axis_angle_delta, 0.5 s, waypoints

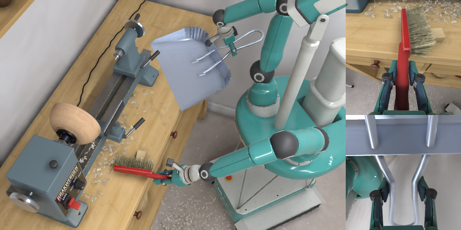R 100 -403 70, -34 1 -94, -5 -100 1, 53. L 674 61 23, 66 -49 -58, -63 -77 -7, 21. Camera 891 711 1440, -23 -52 -82, -91 41 -1

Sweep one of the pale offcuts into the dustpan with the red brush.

right position: 0.0 0.0 0.0; rotation: 0.92 0.09 0.37 0.2; gripper: 4.4
left position: -4.1 -6.3 0.1; rotation: -0.07 0.03 -1.00 5.0; gripper: 0.0
